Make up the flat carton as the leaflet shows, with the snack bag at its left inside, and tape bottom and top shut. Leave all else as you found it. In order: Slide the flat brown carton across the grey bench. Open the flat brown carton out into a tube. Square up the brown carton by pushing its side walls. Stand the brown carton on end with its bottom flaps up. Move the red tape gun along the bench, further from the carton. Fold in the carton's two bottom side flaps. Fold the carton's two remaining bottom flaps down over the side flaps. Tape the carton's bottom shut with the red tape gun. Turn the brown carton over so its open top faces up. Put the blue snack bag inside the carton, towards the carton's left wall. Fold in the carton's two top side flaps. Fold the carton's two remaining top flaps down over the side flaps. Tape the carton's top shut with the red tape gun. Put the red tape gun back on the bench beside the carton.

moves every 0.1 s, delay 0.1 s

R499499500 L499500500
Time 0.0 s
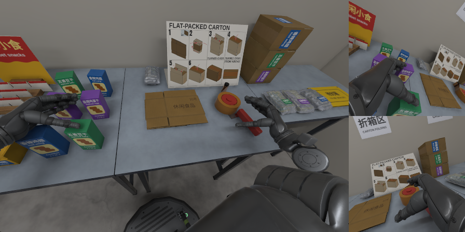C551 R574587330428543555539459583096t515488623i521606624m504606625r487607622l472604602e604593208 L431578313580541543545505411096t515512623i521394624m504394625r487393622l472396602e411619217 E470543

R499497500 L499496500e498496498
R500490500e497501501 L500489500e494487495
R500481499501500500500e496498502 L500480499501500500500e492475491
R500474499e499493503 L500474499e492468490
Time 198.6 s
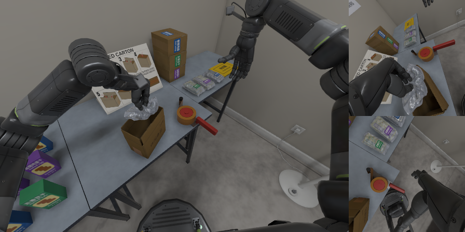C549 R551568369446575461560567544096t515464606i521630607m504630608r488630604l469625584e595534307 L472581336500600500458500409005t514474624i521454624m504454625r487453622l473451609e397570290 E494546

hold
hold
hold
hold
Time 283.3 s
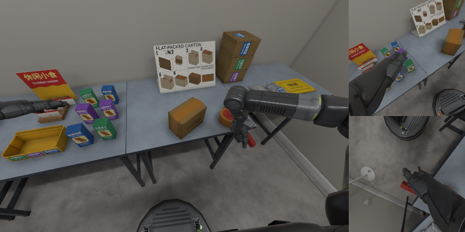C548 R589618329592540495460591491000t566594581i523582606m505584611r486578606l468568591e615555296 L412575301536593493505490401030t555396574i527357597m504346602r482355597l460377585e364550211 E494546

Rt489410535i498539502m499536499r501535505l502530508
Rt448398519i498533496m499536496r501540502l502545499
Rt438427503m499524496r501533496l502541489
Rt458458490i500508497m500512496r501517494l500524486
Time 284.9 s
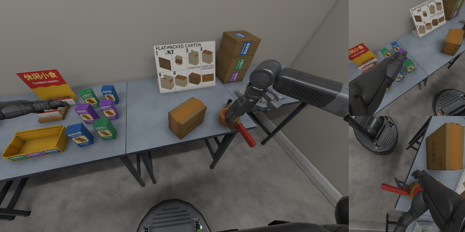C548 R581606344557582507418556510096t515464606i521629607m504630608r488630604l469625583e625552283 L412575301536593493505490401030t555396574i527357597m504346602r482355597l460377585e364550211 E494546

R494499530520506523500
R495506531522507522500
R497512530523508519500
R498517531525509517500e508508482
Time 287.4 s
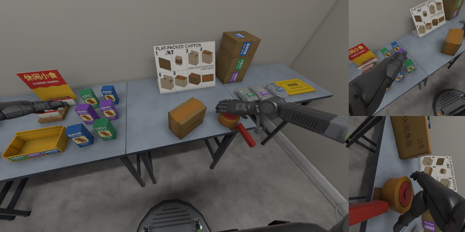C548 R578633369518586547406501534096t515471613i521623612m504624613r488625610l471620589e627564277 L412575301536593493505491401030t555396574i527357597m504346602r482355597l460377585e364550211 E494546

Rt500501500l500501500
Rt500499500l500500501
Rm500501500
hold
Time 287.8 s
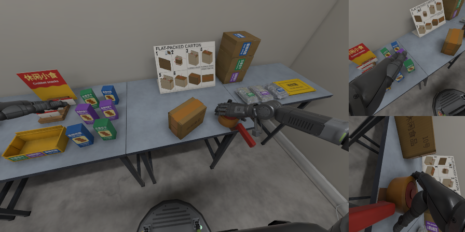C548 R578635369518586547406501534096t515470612i521623612m504624614r488625610l471620589e627564277 L412575301536593493505491401030t555396574i527357597m504346602r482355597l460377585e364550211 E494546

hold
R500499501
R500498501
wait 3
Rt500505503i500495504m500494504r500495504l501496504
hold
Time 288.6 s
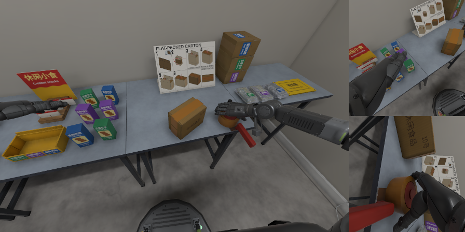C548 R578635369518586547406501534096t515470612i521623613m504624614r488625610l471620589e627564277 L412575301536593493505490401030t555396574i527357597m504346602r482355597l460377585e364550211 E494546

Ri500495504m500494504r500494504l501496504
Ri500494504m500495504r500494504l500496504
Ri500494504m500495504r500495504l500495504
Rt500502501i500498501m500495503r500495503l500495504
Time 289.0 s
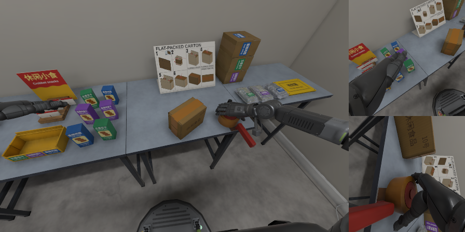C548 R578635369518586547406501534096t515475616i521617618m504617619r488617616l472615595e627564277 L412575301536593493505490401030t555396574i527357597m504346602r482355597l460377585e364550211 E494546

Rt500503502i500500499m500494503r500494503l500495504
Rt500504503m500494503r500494503l500495504
Rt500505503m500495503
Ri500502499m500495502r500496502l500494504
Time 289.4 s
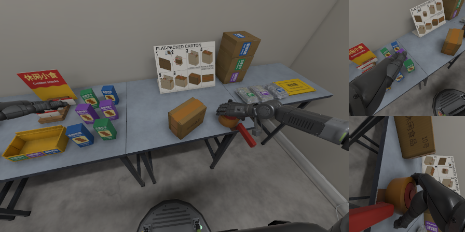C548 R578635369518586547406501534096t515478618i521616618m504609624r488610620l472608600e627564277 L412575301536593493505490401030t555396574i527357597m504346602r482355597l460377585e364550211 E494546

Rt501504502i500502499m500495501r500496502l500494504
Rt501506503m500495501r500496501
Rt500505503m500501500r500496501l501497502
Rt500505502i500499501m500497501r499500500l500502499
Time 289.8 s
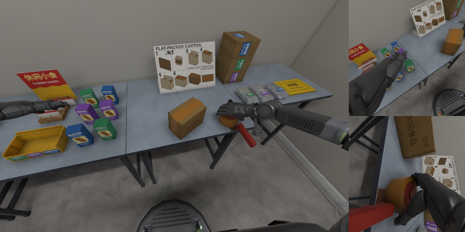C548 R578635369518586547406501534096t515483621i521618617m504606625r488605621l472602604e627564277 L412575301536593493505490401030t555396574i527357597m504346602r482355597l460377585e364550211 E494546

Rt500517504i500492503m500492501
Rt501529504i500487505m500487501r500499501
Rt500531503i500486504m500485501r500498501
Ri500488504m501483501r500495501
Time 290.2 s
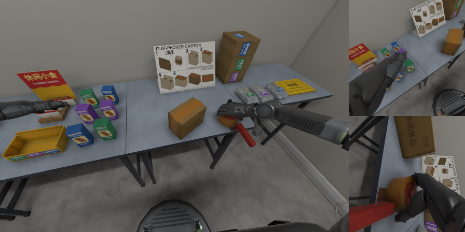C548 R578635369518586547406501534096t516494623i521612619m504607625r487605622l471604603e627564277 L412575301536593493505491401030t555396574i527357597m504346602r482355597l460377585e364550211 E494546

Ri500488504m501481501
hold
Rt499523502
R499498501
R499489501
R498479502501499500500
R494468511501498500500t495523501r501495501e499490505
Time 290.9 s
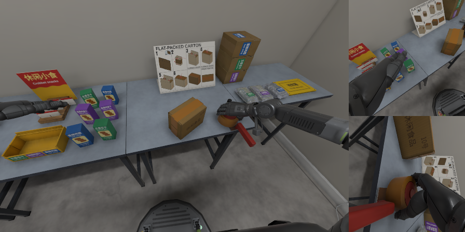C548 R578631369518586547406501534096t518493624i521613618m504608625r487606622l471604603e627563276 L412575301536593493505490401030t555396574i527357597m504346602r482355597l460377585e364550211 E494546

R487465519500497500500e493491515
R478463531500497500500e485494527
R473467537500496500500t493522502m501479502r502494502e479496534
R470473543500495500500
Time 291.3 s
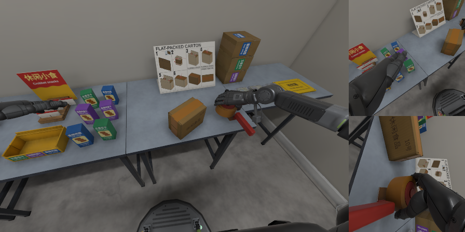C548 R570618380515586548404501529096t517493624i521614618m504609625r487606621l471604603e622561286 L412575301536593493505490401030t555396574i527357597m504346602r482355597l460377585e364550211 E494546

R470481544500494499500
R470491543501494499500
R471500542501495500500
R472508540500496500500
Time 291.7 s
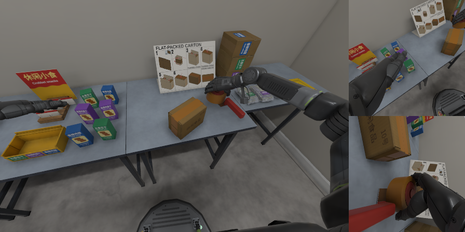C549 R558614398512586549402501522096t515492623i522612619m505608625r488606622l471604603e607563301 L412575301536593493505490401030t555396574i527357597m504346602r482355597l460377585e364550211 E494546

R475511536500496500500
R484508522t496523502m500479501
R495503508501499500500
hold
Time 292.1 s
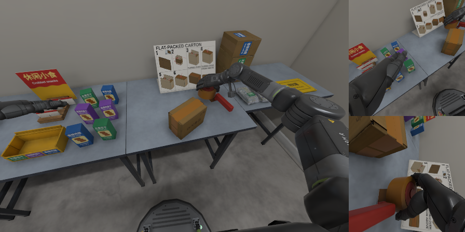C549 R551618408510586550402501518096t515492623i522612619m504608625r488606622l471604603e594566309 L412575300536593493505490401030t555396574i527357597m504346602r482355597l460377585e364550210 E494546

hold
R501497498t497522502i498489504r500493502
R500503499
R500513499500501500500
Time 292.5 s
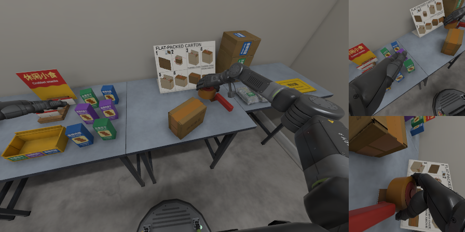C549 R551619408510586550402501518096t515492623i521613619m504608625r487606622l471604603e594567309 L412575301536593493505490401030t555396574i527357597m504346602r482355597l460377585e364550211 E494546

R501521498499502500500e497506500
R502523498
R502520499500501500500
R501518499500501500500
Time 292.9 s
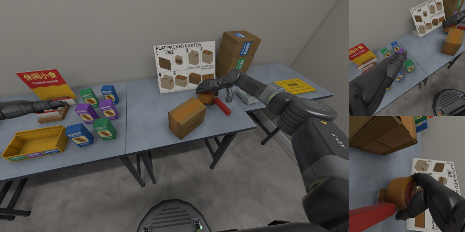C549 R551628408511586549402501520096t515492623i521613619m504608625r487606622l471604603e592571309 L412575301536593493505490401030t555396574i527357597m504346602r482355597l460377585e364550211 E494546

R501515499
R500512498t497521501m501478501
R501508498
hold
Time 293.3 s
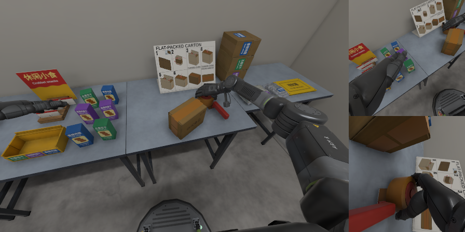C549 R552634407511586549402501520096t516494624i521613618m504608625r487606622l471604603e591574309 L412575301536593493505490401030t555396574i527357597m504346602r482355597l460377585e364550211 E494546

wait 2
R500498499
Rt494519501i500487504m502477501
R500499499t497510502i500493503m501488502r500497501
R501498499t501500500i500500501m500500501r500499500
Rt501500500i500501499m500501499r500501499l500501500
Rt500501501i499501499m500501499r500502499l500502499
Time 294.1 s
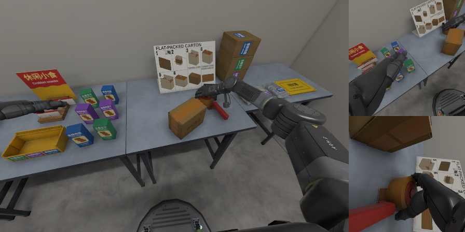C548 R552634408511586549402501520096t517491623i521616618m504610625r487606622l471604603e591574309 L412575301536593493505490401030t555396574i527357597m504346602r482355597l460377585e364550211 E494546

Rt499499500i499501498m500502498r500502499l500503498
Rt499500500i500502498m500502498r500503499
R500499499t499493497i500511492m500507494r501504497l500507495
Rt498483492i500512492m500510492r500512492l500511492
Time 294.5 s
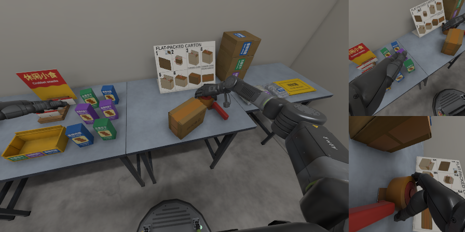C548 R552634408511586549402501520096t517489623i521617615m504613622r487610620l472605602e591574310 L412575301536593493505490401030t555396574i527357597m504346602r482355597l460377585e364550211 E494546

Rt503482489
Rt499490493i500504497m500504497
Rt498498498r500503498l500504496
R501499498
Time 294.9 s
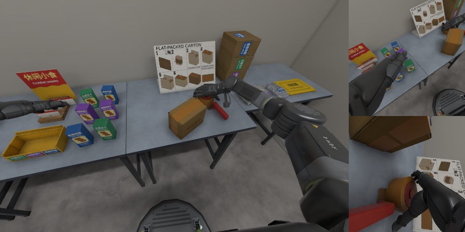C548 R552634408511586549402501520096t517471614i521629608m504622615r487621613l472615595e591574310 L412575301536593493505490401030t555396574i527357597m504346602r482355597l460377585e364550211 E494546

Rt499501500i500499501
Ri500497503l499503497
R501500500i500496504
R501496500i500495504
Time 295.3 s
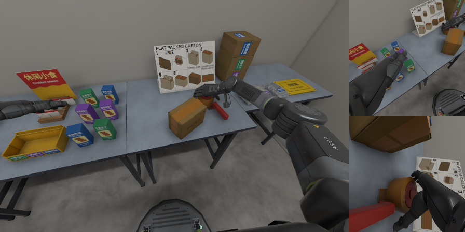C548 R552634407511586549402501520096t515473614i521627609m504622615r487622612l472615594e591574309 L412575301536593493505490401030t555396574i527357597m504346602r482355597l460377585e364550211 E494546

R500478499i500496504
R500457498499501501500i500496504
R499444491496503504500e518469497
R497442481492505507500e522467493
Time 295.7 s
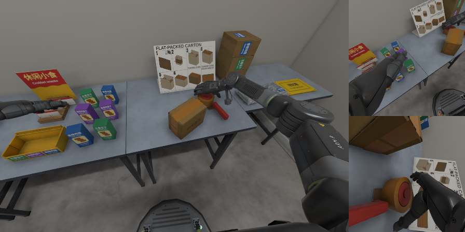C549 R551623407511587548402501521096t515473614i521622614m504622615r487622612l472616594e595567309 L412575301536593493505490401030t555396574i527357597m504346602r482355597l460377585e364550211 E494546

R495440471489508510500e527468487
R494440463487511512500e529470483
R494440458487515513500
R494440455489518512500
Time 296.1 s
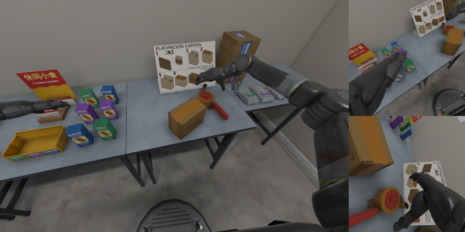C548 R549600394503594534406491534096t515473614i521621615m504622615r487622612l472616594e607554302 L412575301536593493505490401030t555396574i527357597m504346602r482355597l460377585e364550211 E494546

R495443453493521511500
R496445452497524511500
R496451450502527513500
R496459451506528514500
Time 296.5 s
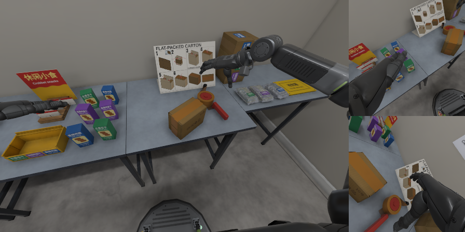C548 R547578376498596527423481561096t515473614i521621615m504622615r487622612l472616594e620546289 L412575301536593493505490401030t555396574i527357597m504346602r482355597l460377585e364550211 E494546

R496466452509528516500
R497472455512526517500
R497476458514523519500
R497480461515520519500
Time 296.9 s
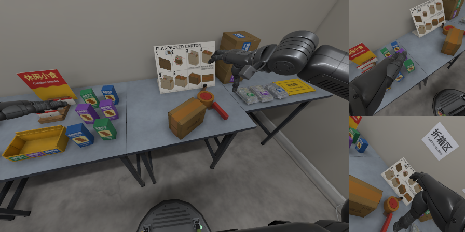C548 R546564358490590543457457579096t515473614i521621615m504622615r487622612l472616594e628547276 L412575301536593493505490401030t555396574i527357597m504346602r482355597l460377585e364550211 E494546

R497487475511512513500
hold
R499500501
R500501502499500500500
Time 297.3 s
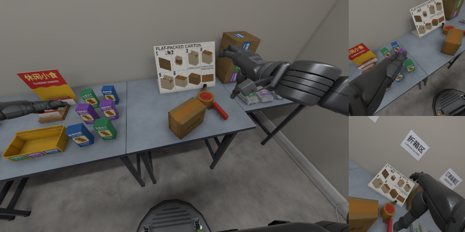C548 R545559349484581556476442578096t515473614i521621615m504622615r487622612l472616594e630548273 L412575301536593493505491401030t555396574i527357597m504346602r482355597l460377585e364550211 E494546

hold
hold
hold
hold
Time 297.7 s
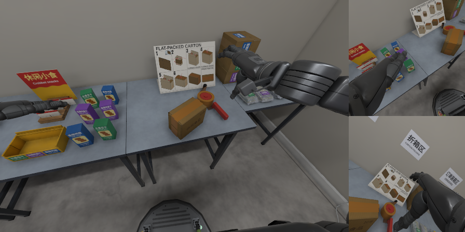C548 R545560349484581556476442578096t515473614i521621615m504622615r487622612l472616594e630548273 L412575301536593493505491401030t555396574i527357597m504346602r482355597l460377585e364550211 E494546

hold
hold
hold
hold
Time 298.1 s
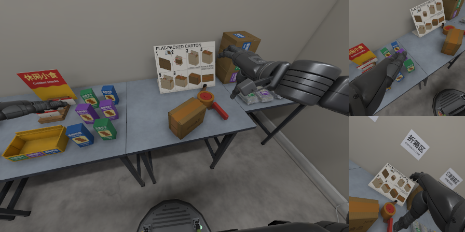C548 R545560349484582556476442578096t515473614i521621615m504622615r487622612l472616594e630548273 L412575301536593493505491401030t555396574i527357597m504346602r482355597l460377585e364550211 E494546

hold
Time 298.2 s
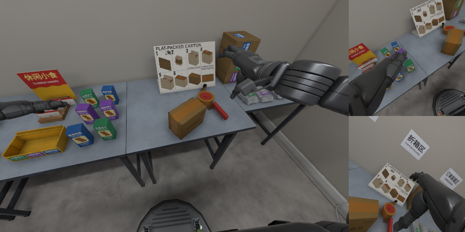C548 R545560349484582556476442578096t515473614i521621615m504622615r487622612l472616594e630548273 L412575301536593493505491401030t555396574i527357597m504346602r482355597l460377585e364550211 E494546

hold
R500500501
done
